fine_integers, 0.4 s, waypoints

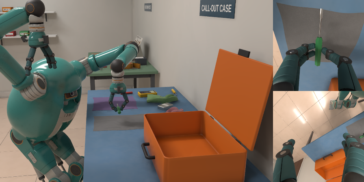R 306 -426 1180, 0 0 -100, 0 100 0, 126, tips 0 -75 146, 12 74 147, -12 74 147. L 430 22 883, 0 0 -100, 86 51 0, 14, tips 0 16 145, 12 -15 146, -12 -15 146. Base. Camera 1117 -1382 1419, -37 89 -27, 92 38 -1
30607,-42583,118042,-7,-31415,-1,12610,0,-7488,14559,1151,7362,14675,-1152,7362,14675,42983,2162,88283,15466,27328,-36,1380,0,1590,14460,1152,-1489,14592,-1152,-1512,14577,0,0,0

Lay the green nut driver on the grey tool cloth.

30603,-42575,118044,-6,-31418,-8,12610,0,-7487,14560,1151,7360,14675,-1152,7360,14675,41768,779,87783,15477,27318,-86,0,0,396,13976,1152,-582,14262,-1152,-619,14274,3,-23,2
